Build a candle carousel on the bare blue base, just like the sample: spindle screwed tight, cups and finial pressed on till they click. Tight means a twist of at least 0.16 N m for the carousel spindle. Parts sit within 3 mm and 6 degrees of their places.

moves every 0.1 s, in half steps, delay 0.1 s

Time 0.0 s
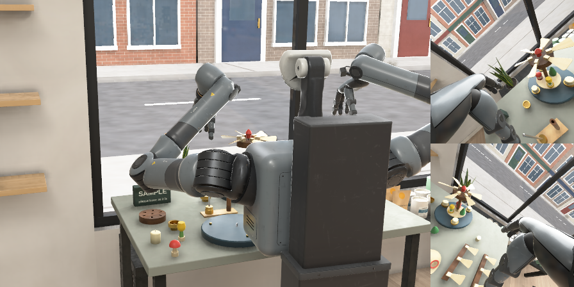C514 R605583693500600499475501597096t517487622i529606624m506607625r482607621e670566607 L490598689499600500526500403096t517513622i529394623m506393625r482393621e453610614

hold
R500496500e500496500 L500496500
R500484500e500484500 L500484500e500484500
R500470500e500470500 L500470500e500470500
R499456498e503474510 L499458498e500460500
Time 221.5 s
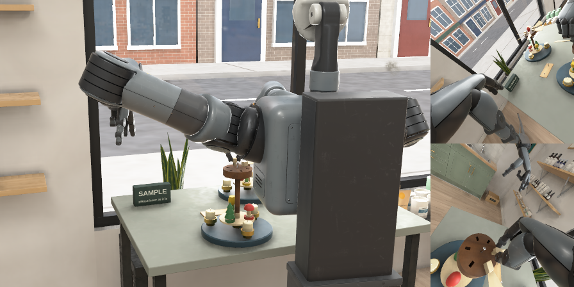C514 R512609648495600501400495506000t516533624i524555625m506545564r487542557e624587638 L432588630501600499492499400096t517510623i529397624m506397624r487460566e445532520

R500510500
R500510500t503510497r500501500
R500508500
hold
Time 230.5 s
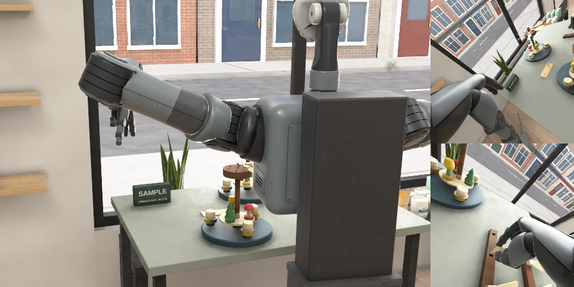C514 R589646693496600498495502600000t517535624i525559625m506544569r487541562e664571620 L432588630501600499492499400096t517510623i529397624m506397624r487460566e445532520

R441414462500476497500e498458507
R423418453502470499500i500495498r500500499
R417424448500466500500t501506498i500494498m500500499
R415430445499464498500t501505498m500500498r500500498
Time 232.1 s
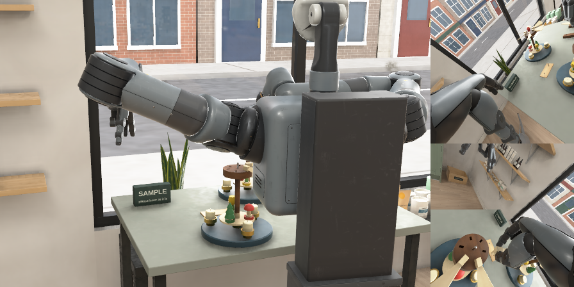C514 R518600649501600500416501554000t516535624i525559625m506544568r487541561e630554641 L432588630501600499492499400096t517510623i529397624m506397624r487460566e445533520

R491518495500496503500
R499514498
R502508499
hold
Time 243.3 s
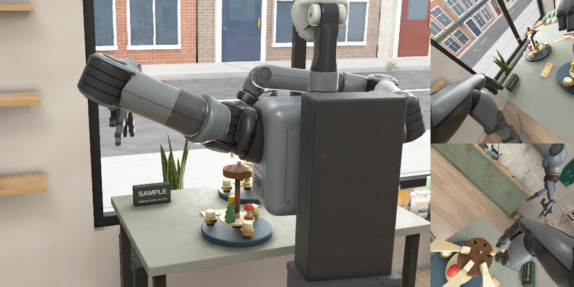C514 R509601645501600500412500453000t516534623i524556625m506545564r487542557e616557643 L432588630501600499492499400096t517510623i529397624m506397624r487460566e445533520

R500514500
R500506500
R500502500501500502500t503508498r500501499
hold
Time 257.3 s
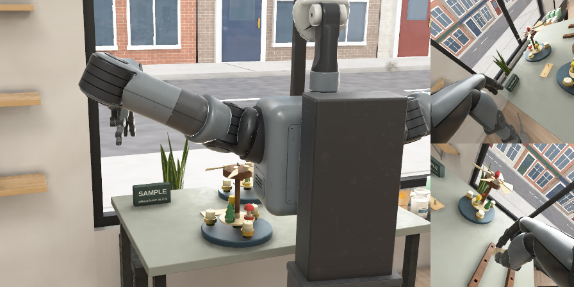C514 R581620683499600499458501591000t516533623i524556625m506545564r486543556e668552615 L432588630500600499492499400096t517510623i529397624m506397624r487460566e445533520

R402452444500466500500
R400454446500466500500
R399456444500466500500 L499500498
R397456445500466500500
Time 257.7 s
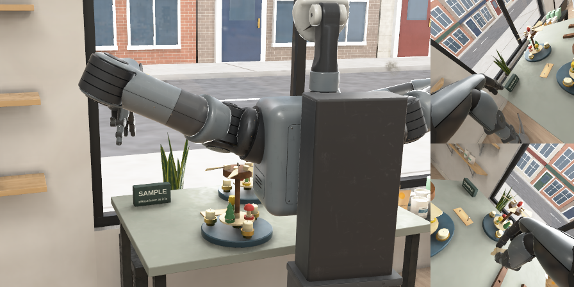C514 R559610671500600499436501577000t516533623i524556625m506545564r486543556e660549623 L432588630500600499492499400096t517510623i529397624m506397624r487460566e445533520

R398458442500468500500
R398462442501470502500e440488543
R396466444501472502500e430484544
R399472444500476500500e423486541
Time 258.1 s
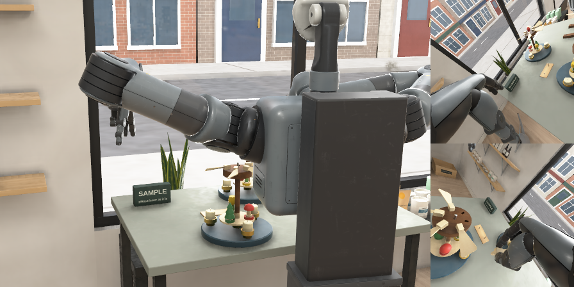C514 R536601659500600500420500560000t516533623i524556625m506545564r486543556e646547633 L432588630500600499492499400096t517510623i529397624m506397624r487460566e445532520

R403480446500478500500e422494537
R417498455501484502500e432504530
R438512465500490503500e446510521
R467520480500494503500
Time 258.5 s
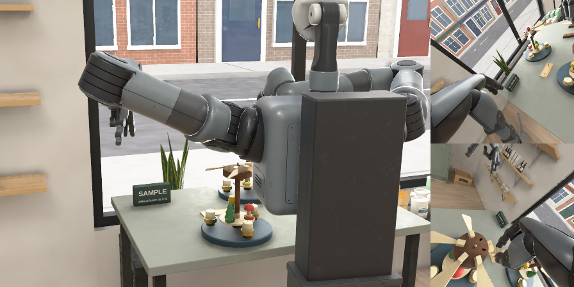C514 R518600649500600500413500550000t516533623i524556625m506545564r486543556e631547639 L432588630501600499492499400096t517510623i529397624m506397624r487460566e445532520

R490518493
R500512500500498500500 L503498500
R500508500
R500504500
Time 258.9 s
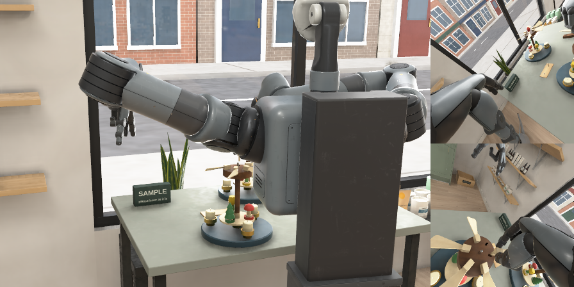C514 R517603648500600500412500548000t516533623i524556625m506545564r486543556e629548640 L432588630500600499492499400096t517510623i529397624m506397624r487460566e445532520

Rt503508498m500500499
hold
hold
R500500500 L500500500
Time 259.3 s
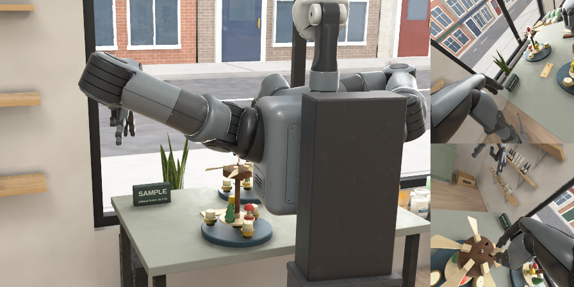C514 R517603648500600500412500548001t517533623i524556625m506545563r486543556e629548640 L432588630501600499492499400096t517510623i529397624m506397624r487460566e445532520

hold
hold
R500502500501502502500
R501506502504504502500
R503508500507506502500
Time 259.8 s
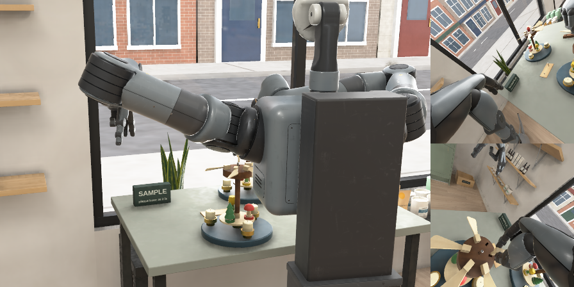C514 R517604648499600501413499549001t517533623i524556625m506545563r486543556e630549640 L432588630501600499492499400096t517510623i529397624m506397624r487460566e445532520

R502510499
R500512500
R500512500
R500510500
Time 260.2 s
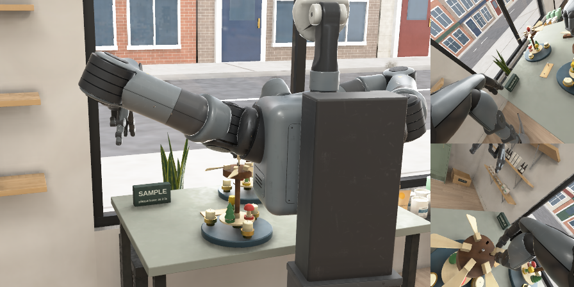C514 R517607648499600503414497551001t517533623i524556625m506545563r486543556e630551640 L432588630501600499492499400096t517510623i529397624m506397624r487460566e445532520

R500510500
R500510500
R500510500
R500510500
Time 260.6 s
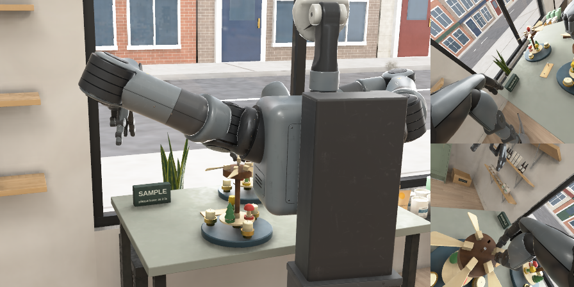C514 R517609648499600503414497551001t517533623i524556625m506545563r486543556e629552641 L432588630501600499492499400096t517510623i529397624m506397624r487460566e445532520

R500510500
R501510502
hold
R500502500
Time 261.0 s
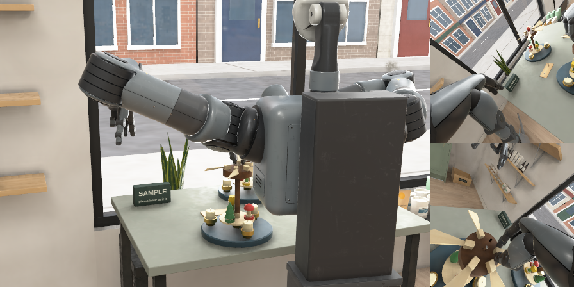C514 R517611648499600503414497551001t517533623i524556625m506545563r486543556e629553641 L432588630501600499492499400096t517510623i529397624m506397624r487460566e445532520

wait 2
Rt502507498i499493497
Rt501503499i500497499
Rt500499500i500501500
Rt500499500i500501500
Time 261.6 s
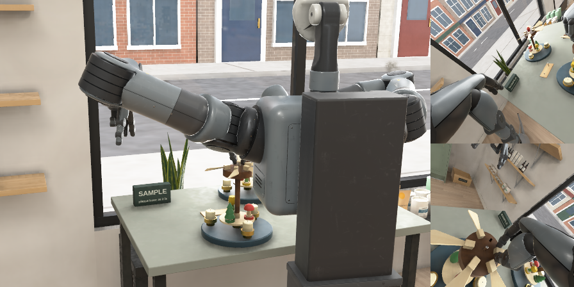C514 R517611648499600503414497551001t517533623i524556625m506545563r486543556e629553641 L432588630501600499492499400096t517510623i529397624m506397624r487460566e445532520

Rt500498500i500502500
Rt500498500i500502500
Rt500496500i500504500
Rt500495500i500507500m500499505r500499505
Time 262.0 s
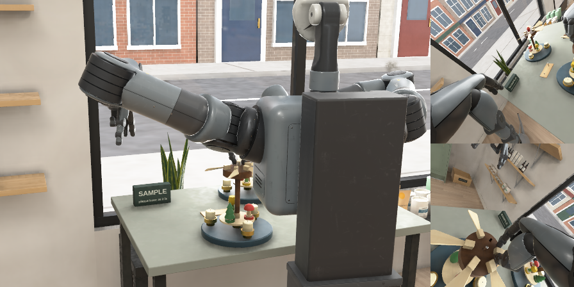C514 R517611648499600503414497551005t517530623i525559625m506545563r486543556e629553641 L432588630501600499492499400096t517510623i529397624m506397624r487460566e445532520

Rt500497500m500500506
Rm500501507r500499505
Rm500500506r500499505
Rm500500505r500499505
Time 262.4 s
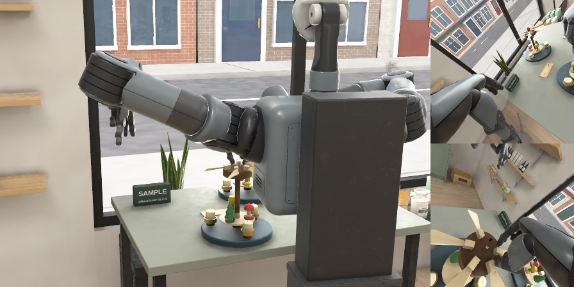C514 R517611648499600503414497551012t516527623i525565625m506545570r487541562e629553641 L432588630501600499492499400096t517510623i529397624m506397624r487460566e445532520

Rm500499504r500499504
hold
Rr500500501
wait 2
R502484499t500497500i500504500
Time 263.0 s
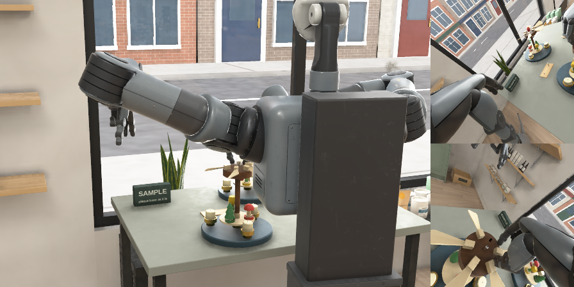C514 R517611648499600503414497551011t516527623i525565625m506544575r487540566e629553641 L432588630501600499492499400096t517510623i529397624m506397624r487460566e445532520

R503468500
R512456503500502500500e511468491
R526456508500506500500
R553470520499510498500
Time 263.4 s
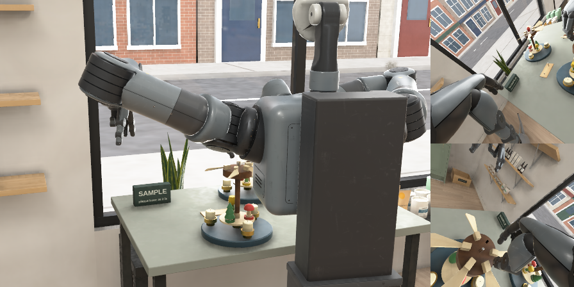C514 R519604649499600503415497552016t516524623i526569625m506544575r487540566e632548639 L432588631501600499492499400096t517510623i529397624m506397624r487460566e445532520

R579490530499512498500
R598508538498518501500
R610520544498524501500e588502450
R613530545497526500500e581500445
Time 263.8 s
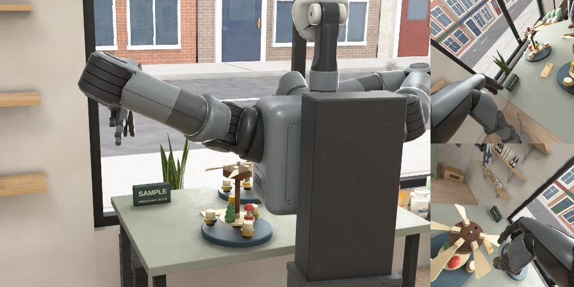C514 R536602656499600502421497562016t516524623i526569625m506544575r487540566e650548631 L432588630501600499492499400096t517510623i529397624m506397624r487460566e445532520

R611532543497528500500
R608536543497530500500
R608540543497532500500
R608542543497534500500
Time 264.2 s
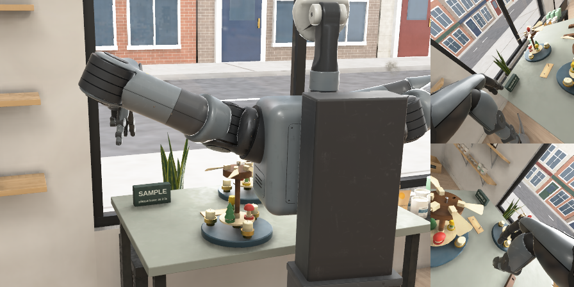C514 R560610665498600501437498577016t516524623i526569625m506544575r487540566e665549618 L432588630501600499492500400096t517510623i529397624m506397624r487460566e445532520

R608542543497534500500
R608544543498534501500
R607546541498534501500e527496454
R607546541498534501500e521496461
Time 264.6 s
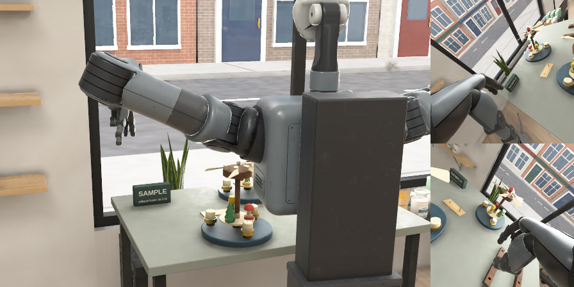C514 R584619675497600499458500591016t516524623i526569625m506544575r487540566e673549607 L432588630501600499492499400096t517510623i529397624m506397624r487460566e445533520

R606548542498532501500e517500469
R606552542498530501500
R603556539498528501500
R599560537498526501500
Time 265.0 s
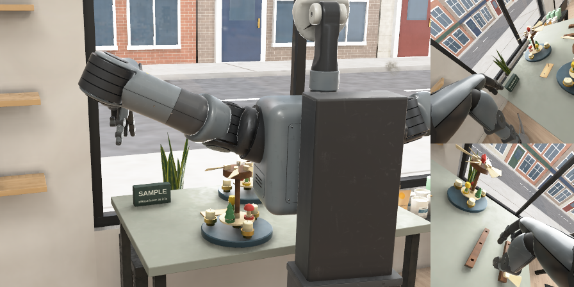C514 R607630684496600499481501598016t516524623i526569625m506544575r487540566e676550601 L432588630501600499492500400096t517510623i529397624m506397624r487460566e445532520

R590562535500522500500
R568560526500516500500
R545556519500512500500
R524540512
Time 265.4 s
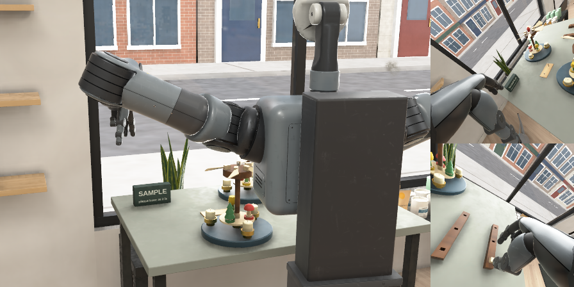C514 R624643690495600498495502600016t516524623i526569625m506544575r487540566e676555602 L432588630501600499492499400096t517510623i529397624m506397624r487460566e445532520

R510526503
R503512500501502502500
R500506500
R500502500
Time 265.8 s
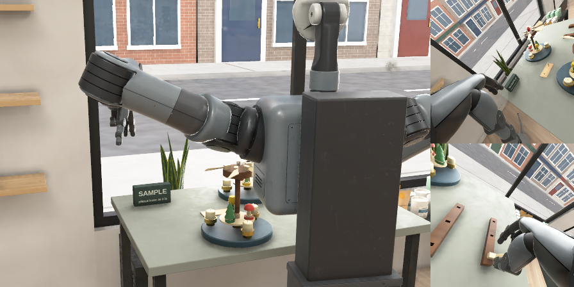C514 R627648691495600498498501600016t516524623i526569625m506544575r487540566e676556603 L432588630501600499492499400096t517510623i529397624m506397624r487460566e445532520

hold
hold
hold
hold
R500518500499500498500t500506500i499494500
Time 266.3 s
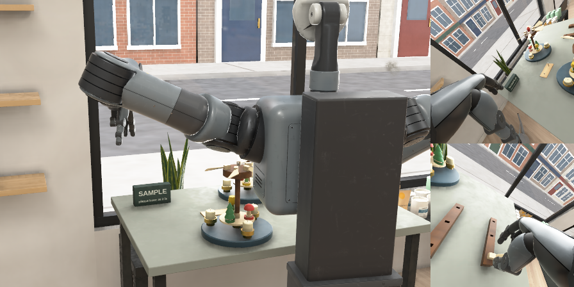C514 R626649691495600499498501600016t516524623i526569625m506544575r487540566e676556603 L432588630501600499492499400096t517510623i529397624m506397624r487460566e445532520

R499536498498502497500
R499538498i499494500
R501528502t500504500i499494500
R500518500t500504500i499494500
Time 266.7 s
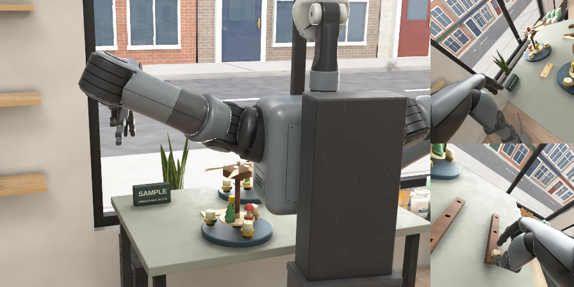C514 R627656691496600497499503600007t516530623i525562625m506544575r487540566e675560605 L432588631501600499492499400096t517510623i529397624m506397624r487460566e445532520

R500510500t500504500i499494500
R500504500t500504500i499493499
Rt500502500i499493499
Rt501503499i500495498
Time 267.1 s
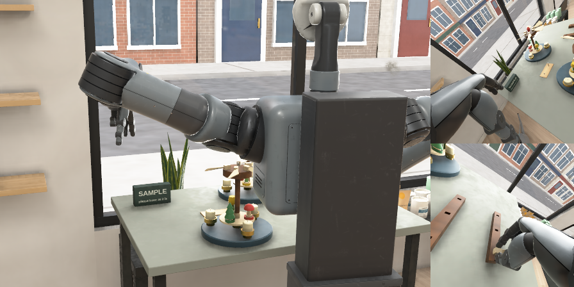C514 R626657691496600498499502600001t516532624i524556626m506544575r487540566e675561606 L432588630501600499492499400096t517510623i529397624m506397624r487460566e445532520

Rt502508498i500493497m500500497r500500497
Rt502509497
Rt501510497i499492497m500500497r500500497
Rm500500497r500500497
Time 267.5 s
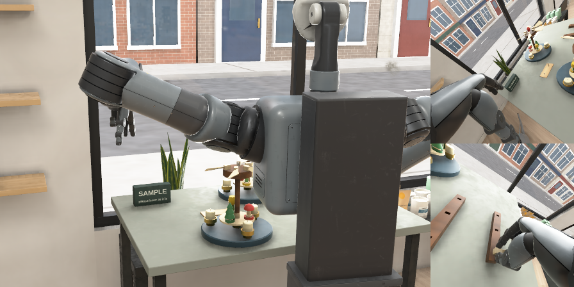C514 R627657691496600497499502600000t516533623i524556625m506544572r487540564e675561605 L432588630501600499492499400096t517510623i529397624m506397624r487460566e445532520

Rm500500497r500500497
Rt502508498m500500497r500500497
hold
R502498499m500500497r500501497
